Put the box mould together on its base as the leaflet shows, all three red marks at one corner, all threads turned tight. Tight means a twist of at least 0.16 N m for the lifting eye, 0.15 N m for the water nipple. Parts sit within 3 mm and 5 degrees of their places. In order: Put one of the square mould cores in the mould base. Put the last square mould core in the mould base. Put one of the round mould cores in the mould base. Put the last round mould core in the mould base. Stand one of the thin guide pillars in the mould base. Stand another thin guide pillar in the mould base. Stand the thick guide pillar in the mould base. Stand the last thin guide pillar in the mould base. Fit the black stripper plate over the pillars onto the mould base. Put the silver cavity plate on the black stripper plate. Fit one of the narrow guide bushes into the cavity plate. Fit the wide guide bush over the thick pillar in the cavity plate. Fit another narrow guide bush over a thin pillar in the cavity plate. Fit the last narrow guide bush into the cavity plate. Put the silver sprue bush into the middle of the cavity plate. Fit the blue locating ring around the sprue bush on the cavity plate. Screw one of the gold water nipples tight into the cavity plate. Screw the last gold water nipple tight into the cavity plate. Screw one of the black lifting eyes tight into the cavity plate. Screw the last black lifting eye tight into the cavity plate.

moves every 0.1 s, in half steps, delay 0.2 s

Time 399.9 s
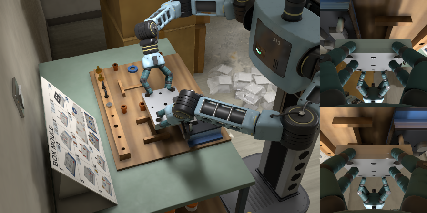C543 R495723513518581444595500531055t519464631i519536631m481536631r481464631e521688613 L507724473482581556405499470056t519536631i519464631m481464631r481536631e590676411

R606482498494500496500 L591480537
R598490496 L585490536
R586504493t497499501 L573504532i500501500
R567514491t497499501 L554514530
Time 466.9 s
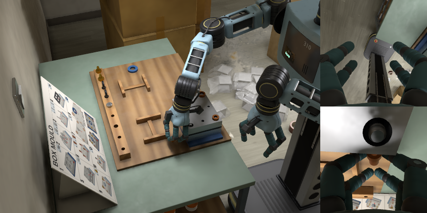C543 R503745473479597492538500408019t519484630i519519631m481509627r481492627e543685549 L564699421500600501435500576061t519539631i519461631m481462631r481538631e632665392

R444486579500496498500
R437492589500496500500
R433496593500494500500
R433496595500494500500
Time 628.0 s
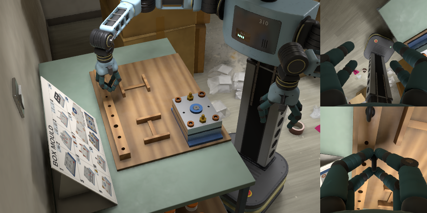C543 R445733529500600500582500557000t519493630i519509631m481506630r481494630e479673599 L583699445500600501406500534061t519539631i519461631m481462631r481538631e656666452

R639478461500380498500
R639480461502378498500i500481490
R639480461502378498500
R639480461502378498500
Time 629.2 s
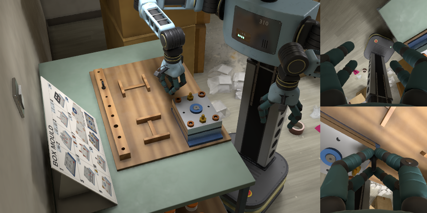C543 R510723509499600500415499553000t519493630i519508631m481505630r481494630e482667578 L583699445500600501406500534061t519539631i519461631m481462631r481538631e656665452

R620496467500396498500
R598514474500416498500m501487493r501515492
R575530482500436498500
R545542490500460498500
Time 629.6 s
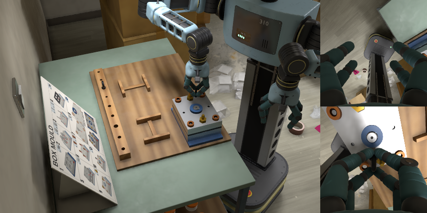C543 R530721503499600500400499493000t519493630i519508631m481505630r481494630e487666564 L583699445500600501406500534061t519539631i519461631m481462631r481538631e656665452

R524542496
R508530501498492498500
hold
Rt499507497i501486493m501492497r501510496
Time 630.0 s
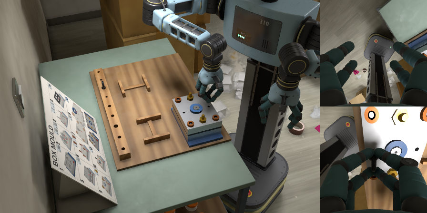C543 R538727501499600501404499471000t519493630i519508631m481505630r481494630e489670560 L583699444500600501406500534061t519539631i519461631m481462631r481538631e656665452

Ri501486493m501492497r501510496
Ri501486493m501492497r501510496
Ri501485492m501491495r501510495
hold
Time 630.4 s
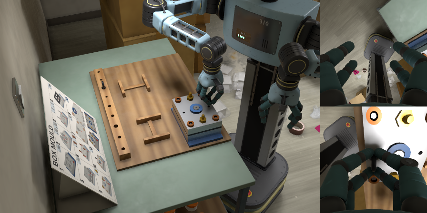C543 R538729501500600500405499470000t519493630i519508631m481506630r481494630e489670560 L583699445500600501406500534061t519539631i519461631m481462631r481538631e656665452

hold
Rt499508496i501486493m501491496r501510495
R498498504
hold
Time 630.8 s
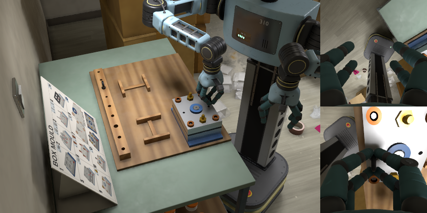C543 R538729501500600500405500470000t519492630i519508630m481506630r481494630e489670560 L583699445500600501406500534061t519539631i519461631m481462631r481538631e656665452

hold
hold
R500504504500502500500e502496498
R500508504500504500500
R502510504
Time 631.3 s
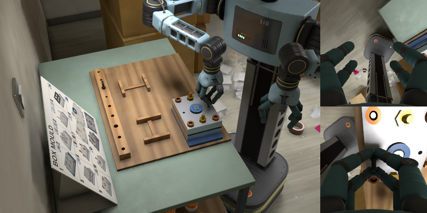C543 R538728501500600500405500470000t519492630i519508630m481506630r481494630e489670560 L583699445500600501406500534061t519539631i519461631m481462631r481538631e656665452

R500510504500504502500
R500510504
R500510504
hold
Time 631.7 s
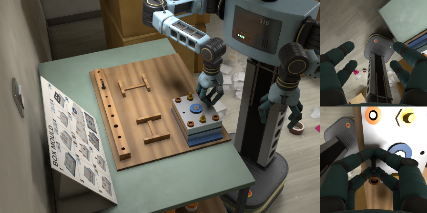C543 R538730501499600500404499472000t519492630i519508630m481506630r481494630e489670560 L583699445500600501406500534061t519539631i519461631m481462631r481538631e656665452

hold
hold
R500500502500522500500t499511495i501481490m501486493r501514493
R500500502500548500500t499513494i501479488m501483491r501517491
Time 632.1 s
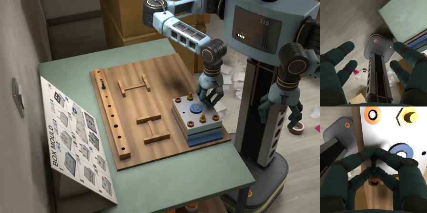C543 R538731501499600500404499473000t519492630i519508630m481506630r481494630e489670560 L583699445500600501406500534061t519539631i519461631m481462631r481538631e656665452

R500500502500582500500t499514493i501478487m501482490r501518490
R500500502498610500500t499512495i501481490m501485493r501514493
R500500502498628500500t499510496i501483491m501488494r501511494
R500500502498636500500t499511495i501481490m501486493r501513493
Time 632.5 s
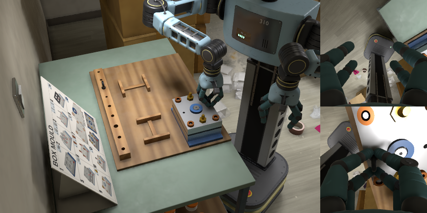C543 R538731501499600500400499501000t519492630i519508630m481506630r481495630e490670559 L583699445500600501406500534061t519539631i519461631m481462631r481538631e656665452

R500500502500640500500t499514493i501479488m501484491r501515491e502488500
R500502502500640500500i501478488m501483491r501517491
R500500502500640500500i501479488m501483491r501516491
R498500502500640500500i501479488m501483491r501516492
